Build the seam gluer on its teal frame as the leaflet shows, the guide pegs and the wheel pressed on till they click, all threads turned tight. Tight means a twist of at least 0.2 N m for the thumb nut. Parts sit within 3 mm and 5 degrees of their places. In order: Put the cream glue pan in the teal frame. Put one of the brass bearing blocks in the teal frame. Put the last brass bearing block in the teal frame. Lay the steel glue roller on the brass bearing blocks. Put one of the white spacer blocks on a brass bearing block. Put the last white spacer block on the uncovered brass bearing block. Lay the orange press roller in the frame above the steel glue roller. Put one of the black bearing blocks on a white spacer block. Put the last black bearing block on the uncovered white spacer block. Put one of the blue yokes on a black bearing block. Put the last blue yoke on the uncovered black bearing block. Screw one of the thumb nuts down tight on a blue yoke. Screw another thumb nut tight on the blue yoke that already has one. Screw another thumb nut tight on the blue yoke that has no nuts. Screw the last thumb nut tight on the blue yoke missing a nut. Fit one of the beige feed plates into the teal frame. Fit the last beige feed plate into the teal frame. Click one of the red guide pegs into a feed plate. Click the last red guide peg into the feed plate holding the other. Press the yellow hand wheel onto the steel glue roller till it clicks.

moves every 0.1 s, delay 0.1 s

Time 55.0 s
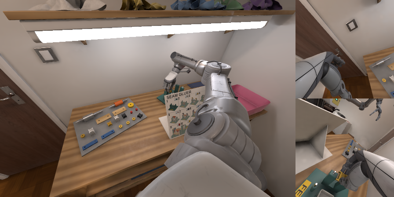C541 R547625421501600495422497438012t516535634i525563634m507564634r487548585e584557359 L376552305500600500570500428104t509510633i525388635m506387635r489387631e361537210 E456541

R498503497
R500505497500500499500
R500507498
R500507498
R500507498
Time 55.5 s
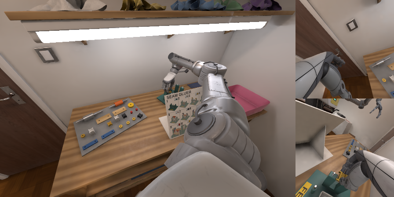C541 R546626421504600493421499438012t516535634i525563634m507564634r487548585e581559362 L376552305500600500570500428104t509510633i525388635m506387635r489387631e361537211 E456541

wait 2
R500504498
R500501498
R500498498
R500496498
R500495497
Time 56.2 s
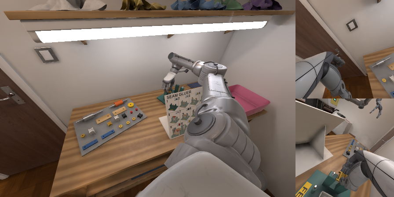C541 R546625420504600493422499438012t516535634i525563634m507564634r487549585e582559361 L376552305500600500570500428104t509510633i525388635m506387635r489387631e361537210 E456541

hold
hold
hold
hold
R501500500499500499500
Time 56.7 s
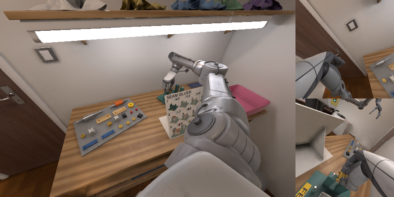C541 R546625420504600492422498438012t516535634i525563634m507564634r487549585e582558360 L376552305500600500570500428104t509510633i525388635m506387635r489387631e361537210 E456541

R502501500498499497500
R501502499
R500502498
R501503498
R501503499
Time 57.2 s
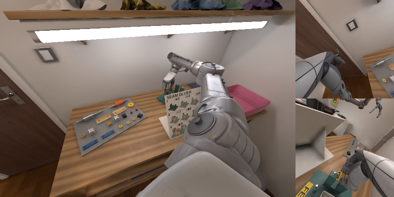C541 R547626420507599491422499437012t516535634i525563634m507564634r487549585e580560361 L376552305500600500570500428104t509510633i525388635m506387635r489387631e361537210 E456541

hold
R498499499
R497498497
R498498495
R500498495500500500500
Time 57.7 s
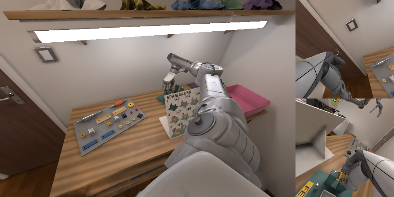C541 R547627421507599491422500438012t516535634i524563634m507564634r487549585e579560361 L376552305500600500570500428104t509510633i525388635m506387635r489387631e361537210 E456541

R501498496
R501498498
R500498498
R499499498
R499500498
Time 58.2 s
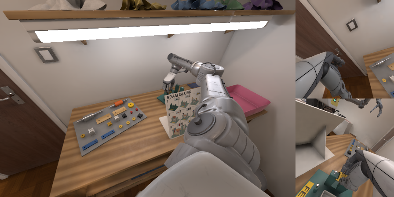C541 R547627420507599490422500438012t516535634i524563634m507564634r487548585e579560361 L376552305500600500570500428104t509510633i525388635m506387635r489387631e361537210 E456541

hold
hold
R499507498
R499515498
R500525498
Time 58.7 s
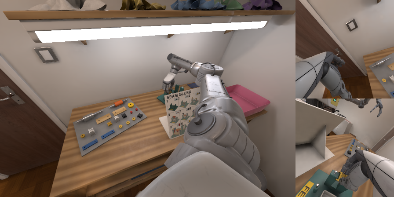C541 R547628421507599491422500438012t516535634i524563634m507563633r487549585e578561362 L376552305500600500570500428104t509510633i525388635m506387635r489387631e361537210 E456541

R500536498r501504507
R501547498
R501504504499500500500m499490496r500505507
R501503505r500505507
R501505504m499489495r500504506
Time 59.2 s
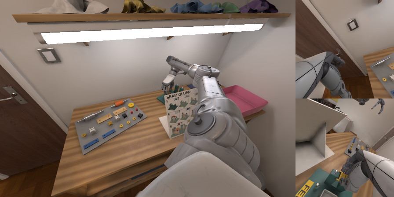C541 R547629424509599493422503438013t516534633i524563634m507564634r487553592e577564366 L375553306500600501570500429104t509510633i525388635m506387635r489387631e362538214 E456541

Rt503517494r500503505
hold
hold
R500505501
R501504500
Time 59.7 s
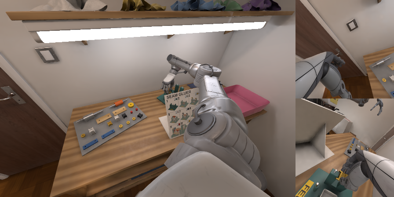C541 R547629422508599492421501438013t516536633i525565635m507566634r487557599e578563363 L376552306500600500570500428104t509510633i525388635m506387635r489387631e361537212 E456541

R501503500
R501502499
hold
R501501498m499488495r500500504
R501500498i498487495m499489495
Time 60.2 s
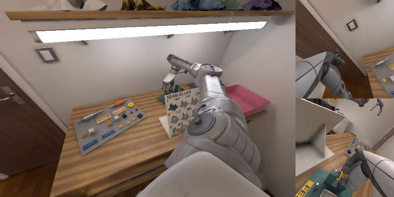C541 R547629421508599492421501438013t516535633i525564635m507565634r487557599e579562362 L376552305500600500570500428104t509510633i525388635m506387635r489387631e361537211 E456541

R501500498t502512497r501501504
Rt502512496i499488496m499490496r501501504
Rr500501504
Rt503513496i499489496r500501504
hold
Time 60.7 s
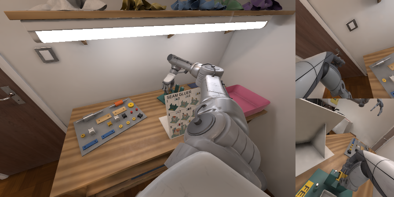C541 R547629421507599492421501438013t516534634i525563635m507564634r488558607e580562362 L376552305500600500570500428104t509510633i525388635m506387635r489387631e361537210 E456541

hold
R502498499
R502496499
R502494499
R502491498501500500500
R502488498r500501504
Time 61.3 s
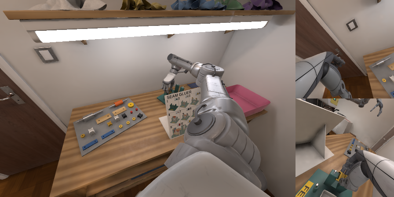C541 R547627421507599492421501438013t516533634i524561634m507563634r488559608e580561361 L376552305500600500570500428104t509510633i525388635m506387635r489387631e361537210 E456541

R501487498t503514496i499492497m500493497
R500488498r500502504
R500490498t503513496r500502504
R500494498i499494498r500502504
Rt502513497m499494498r500502504
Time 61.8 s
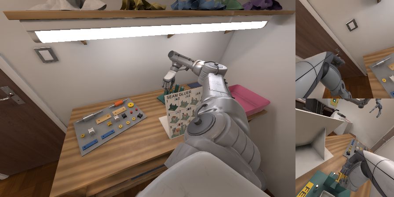C541 R547622421507599492421501438013t515532634i525560634m507562633r488562616e582558361 L376552305500600500570500428104t509510633i525388635m506387635r489387631e361537210 E456541

R500498498m499495498r500502504
hold
Rr500503504
Rr500503504
Rr500503504
